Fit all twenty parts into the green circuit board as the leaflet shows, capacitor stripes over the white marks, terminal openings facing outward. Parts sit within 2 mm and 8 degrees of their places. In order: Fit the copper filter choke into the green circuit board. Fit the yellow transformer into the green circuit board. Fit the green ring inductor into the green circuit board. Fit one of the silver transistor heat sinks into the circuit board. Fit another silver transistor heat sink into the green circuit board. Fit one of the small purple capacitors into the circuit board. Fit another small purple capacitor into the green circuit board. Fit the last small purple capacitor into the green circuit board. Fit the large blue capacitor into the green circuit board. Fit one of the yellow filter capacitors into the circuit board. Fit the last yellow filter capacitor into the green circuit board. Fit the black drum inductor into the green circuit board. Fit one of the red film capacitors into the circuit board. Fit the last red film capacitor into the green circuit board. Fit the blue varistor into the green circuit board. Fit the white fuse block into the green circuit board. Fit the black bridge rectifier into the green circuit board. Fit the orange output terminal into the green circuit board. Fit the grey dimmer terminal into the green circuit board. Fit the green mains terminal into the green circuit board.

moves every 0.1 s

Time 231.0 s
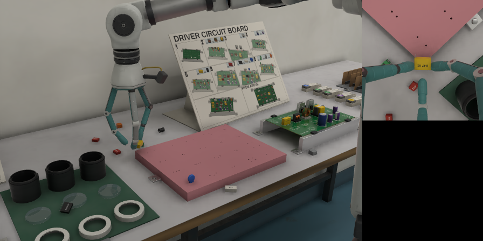C522 R468602465500600500435500424026t500479699i517511699m485508699e554508478

hold
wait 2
R500505499500500499500
R499510499499500497500
R499513499
R499510499
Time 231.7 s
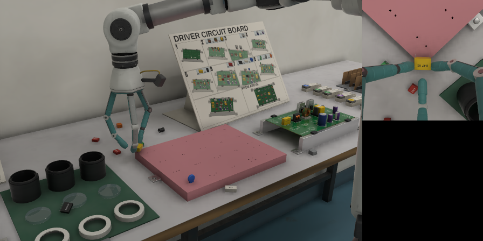C522 R468605465502600499435501424026t500479699i517511699m485508699e552509477

R501506499500500499500
R501501499
R500495498500499500500
R500489497499496502500
R503488491497490506500
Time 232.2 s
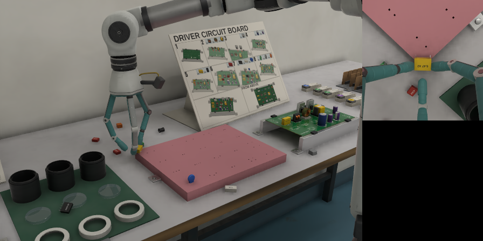C522 R468605465503600499436501423026t500479699i517511699m485508699e552510477

R506490484495482511500
R511493476492472518500
R513493470491464525500
R515493466493460529500
R515493467495461530500
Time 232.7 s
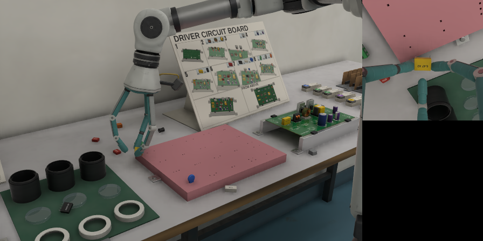C522 R470602454479596485476480405026t500479699i517511699m485508699e572512481

R512495472498468526500
R509497480499478519500
R506502489500488511500
R505508496
R504512500499498502500
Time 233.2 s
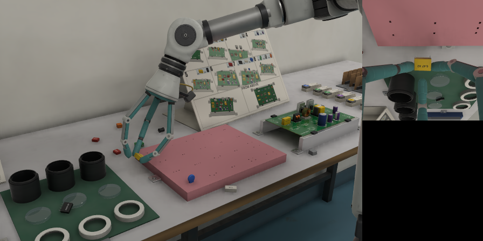C522 R473601446461588474512477404026t500479699i517511699m485508699e586516481

R504513501500499500500
R503508500502500496500e492499500
R501501499506500492500e482493501
R500495498509500487500
R500494498512500483500
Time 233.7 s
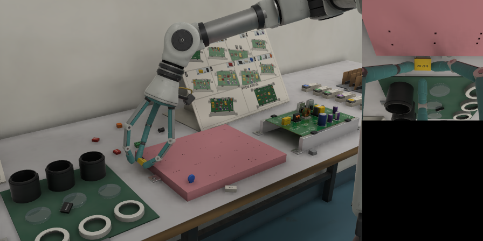C522 R475605446468592477512480403026t500479699i517511699m485508699e582515482

R499494498514500480500
R499495498515500479500
R499495498515501479500
R499496499514501480500
R499497499514500480500
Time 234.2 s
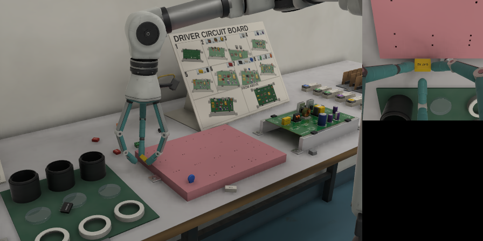C522 R476604448496600497508498400026t500479699i517511699m485508699e560510479

R500499498514500481500
R500499498513500483500
R500499499511500486500
R500499499507500491500
R501499498
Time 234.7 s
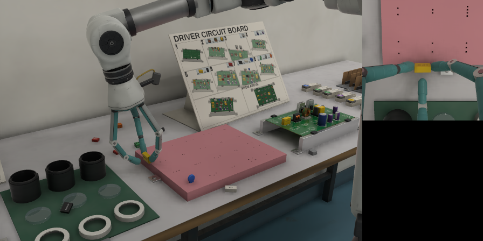C522 R477603449520597514509513401026t500479699i517511699m485508699e541508473

R499494497
R497489496
R500487497499498500500e501492501
R507488500498495500500
R524491507497489500500
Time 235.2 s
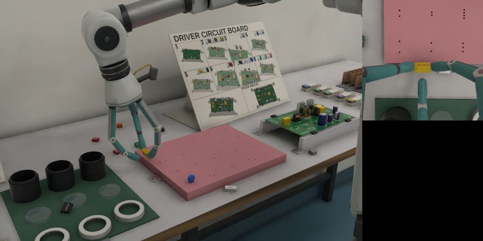C522 R477600448521597515512512401026t500479699i517511699m485508699e541506473

R540493513495483500500
R555494519493477500500
R563495523492473500500
R568495524492471501500
R569494524492470501500
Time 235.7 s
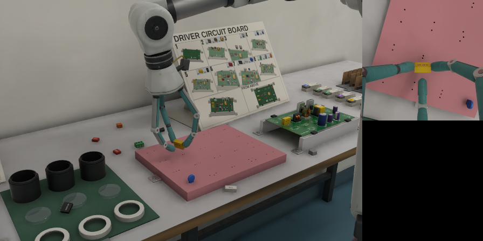C522 R500598457516598511544503410026t500479699i517511699m485508699e568504481

R569494524493470501500
R569494525493470501500
R569494525494470502500
R569494526494470502500
R570494526494470502500
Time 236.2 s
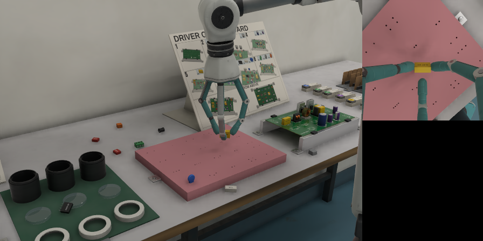C522 R529596468508599506579498438026t500479699i517511699m485508699e609505478

R570494526495469502500
R570494527496469503500e582506454
R570494527496469503500e576508450
R569495527496470503500e568508448
R567496526497470503500e556508450
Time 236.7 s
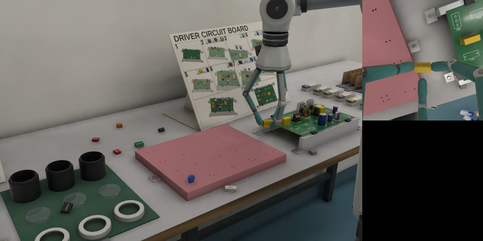C522 R556594479502600502597498475026t500479699i517511699m485508699e644508459

R558496523498474503500
R547498518498479503500
R531502512499486502500
R518506507500491501500
R509506503
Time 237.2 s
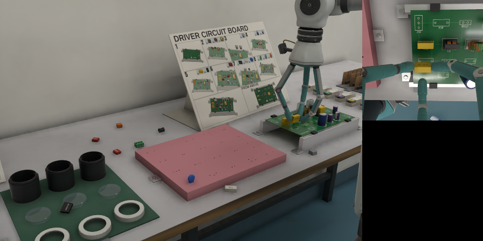C522 R577594488497600498600503507026t500479699i517511699m485508699e657509446

R503503500
hold
hold
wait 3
R498498499
hold
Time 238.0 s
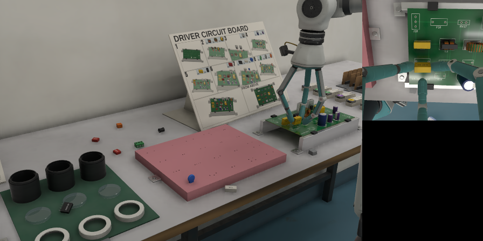C522 R579596488498600499599503510026t500479699i517511699m485508699e657509445

hold
hold
hold
R498500500498500497500t500503500i496494499m503498499
R497501501496500494500t500504500m504498499
R496503502496499492500t500504499i496494498
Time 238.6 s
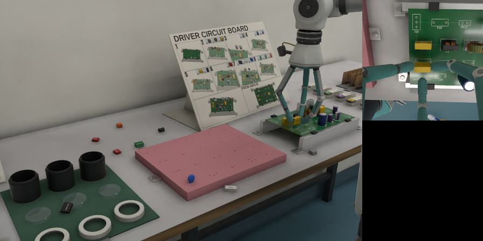C522 R578596488500600497600500510024t500479699i517510699m488507698e655508448

R497503501496499493500t500505498
R498502500t500505499
R499500499499500498500
hold
hold
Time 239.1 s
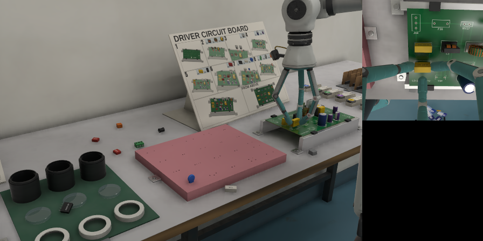C522 R578597489507600493599494511022t500480699i517510699m489506698e650507453

R501499499499501500500
R501499499499502501500
R501499499499502501500
hold
hold
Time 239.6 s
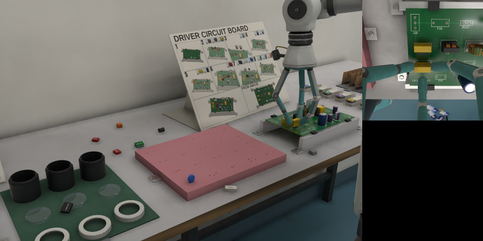C522 R578597489506599492599495509022t500480699i517510699m489506698e651507453

hold
hold
hold
R501499498
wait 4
R500500499499501500500
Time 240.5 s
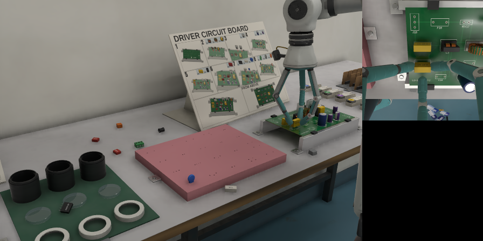C522 R578597489506599492599495509022t500480699i517510699m489506698e651507453

R500502499
Re500505501
hold
hold
hold
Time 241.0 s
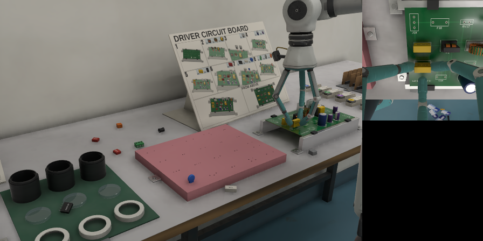C522 R578598489506599491600495508022t500480699i517510699m489506698e651508453

hold
R500498499
R500496499
hold
R500497498500500501500
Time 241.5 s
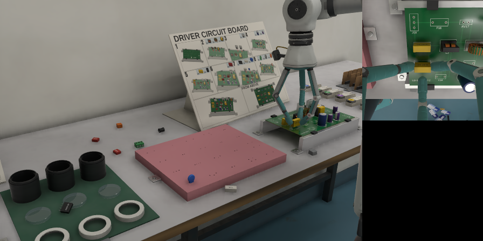C522 R578597489506599491600495508022t500480699i517510699m489506698e651508453

R500498498
hold
hold
R500501499
R500502499499501500500
R500502499
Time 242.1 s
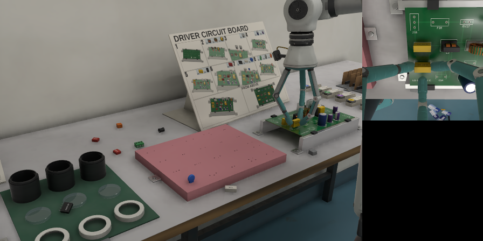C522 R578598489505599490600496508022t500480699i517510699m489506698e651508452

hold
hold
hold
R500500499
R501501499t500503499i497496500
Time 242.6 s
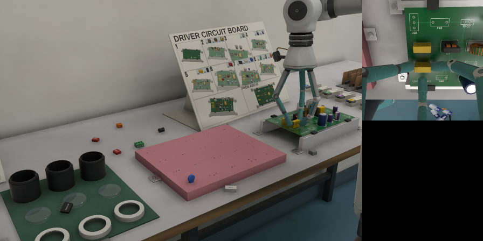C522 R578598489505599490600496507022t500480699i517510699m489506698e651508453

R501501498t500501500i499499500
Rt500499500i500500499m499500500
Rt500498500i501500499m499501500
Rt500498500i502501500m498501500
Rt500498500i502501500m497502500
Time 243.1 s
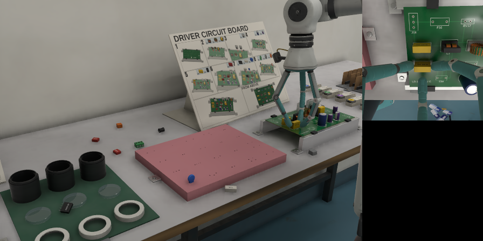C522 R578599489505599490600496507026t500477699i519511699m488507698e651508453

Rt500496500i504502500m494504500
Rt500497500i503501500m492505501
Rm493504501
hold
Rm498501501
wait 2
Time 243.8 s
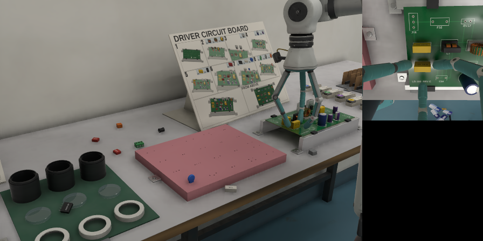C522 R578599489505599490600496507038t500474699i522512699m478513699e651508453

R500490498
R500482498
R500477494
R498479489501501500500t500503500i499499501m503498500
R496486479501503500500t500505500i497498501m504497500
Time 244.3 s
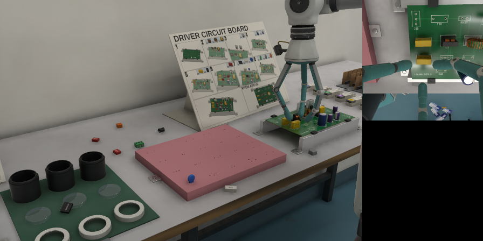C522 R578593487505599490600496507037t500475699i522512699m479512700e652508451

R493495471501504500500t500505500m504497500e505502494
R484501468501506500500t500505500i495498500m504498500e500503500
R473504472502507500500t500505499i493497498m506497498e491502510
R459505483502507500500t500516495i479488492m520489492e477499524
R449506494502507500500t500504499i495497499m505497499e464498533
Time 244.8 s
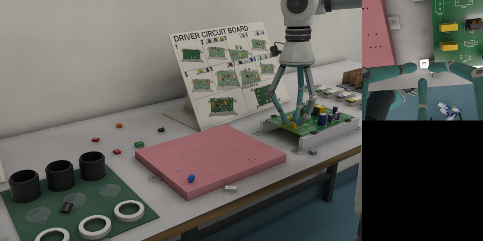C522 R569593476504600492600496498013t500486698i511507697m489506697e650508454

R438507503502508500500t500496501i505502502m495503502
R431507507502509501500t500491503i510506504
R427508507502509501500m494504502
R426507507502509501500
R426507507502509501500
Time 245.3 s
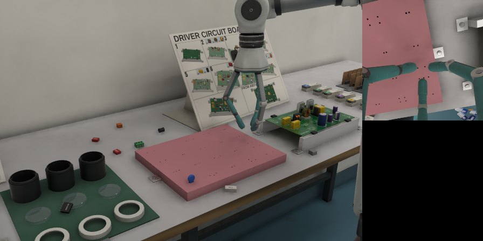C522 R540597479503600494599496485022t500482699i515509699m485509699e624506472

R425507507502509501500
R426507507503509501500e429495522
R426507508503509502500e431498516
R430506513503508502500e432498511
R435507520503508502500
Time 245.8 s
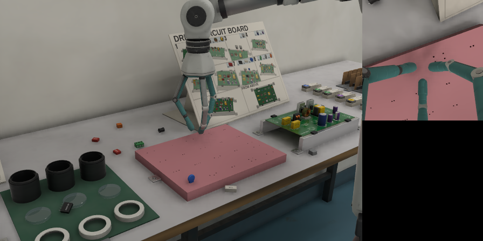C522 R508600484502600497596497472023t500482699i515509699m485509699e592505482

R445506534503508501500
R454504545502507501500
R467502548502506502500
R476503543502505502500
R486506531
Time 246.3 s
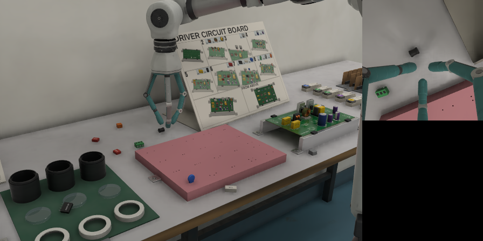C522 R488603501501600499593499462023t500482699i515509699m485509699e572507482

R492508519
R497507508
hold
hold
hold
